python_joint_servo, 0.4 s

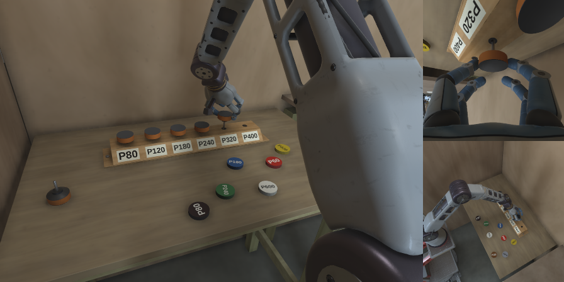R joints 5 42 95 -67 29 11, 967 -176 105, 41 -49 -77, 77 64 0, 45, tips 19 -30 147, 18 31 147, -18 23 145, -18 -23 145. Torso joints 439. Camera 223 207 465, 79 -35 -50, -38 -92 6
arm.servo_j([0.091, 0.733, 1.661, -1.163, 0.510, 0.197])
arm.gripper.move(0.045)
arm.move_thumb(0.019, -0.030, 0.147)
arm.move_index(0.018, 0.031, 0.147)
arm.move_middle(-0.018, 0.023, 0.145)
arm.move_ring(-0.018, -0.023, 0.145)
torso.move(0.439)

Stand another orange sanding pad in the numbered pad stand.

arm.servo_j([0.091, 0.747, 1.663, -1.191, 0.503, 0.228])
arm.gripper.move(0.030)
arm.move_thumb(0.019, -0.023, 0.146)
arm.move_index(0.018, 0.021, 0.146)
arm.move_middle(-0.018, 0.022, 0.145)
arm.move_ring(-0.018, -0.021, 0.145)
